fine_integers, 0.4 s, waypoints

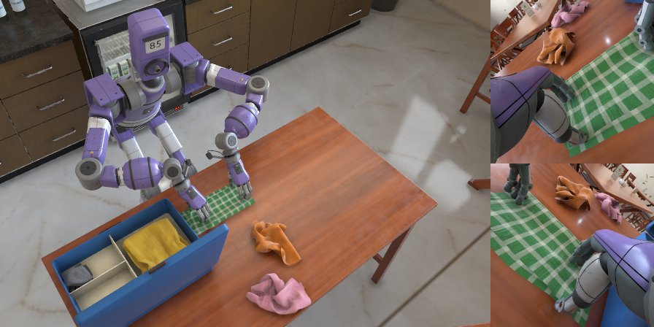R 578 -93 15, 0 0 -100, 97 24 0, 69, tips 15 2 124, 21 85 125, 4 89 125, -12 85 122. L 587 90 15, 0 0 -100, -100 6 0, 63, tips 15 -10 125, 21 -86 125, 4 -89 125, -13 -86 121. Base. Camera 1441 -579 1486, -49 41 -77, 61 79 3
57843,-9302,1503,19390,24708,-14,6943,1543,242,12387,2112,8517,12544,394,8853,12488,-1223,8522,12184,58714,9008,1549,21559,-22821,18,6281,1491,-962,12482,2118,-8603,12525,384,-8883,12483,-1286,-8557,12143,0,0,0

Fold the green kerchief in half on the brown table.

57255,-9433,1514,19403,24719,-40,5877,1491,1093,12441,2111,8054,12545,393,8503,12488,-1220,8112,12187,58075,9094,1519,21562,-22816,14,6440,1488,-694,12382,2115,-8596,12525,433,-8676,12575,-1283,-8590,12143,7,-17,0
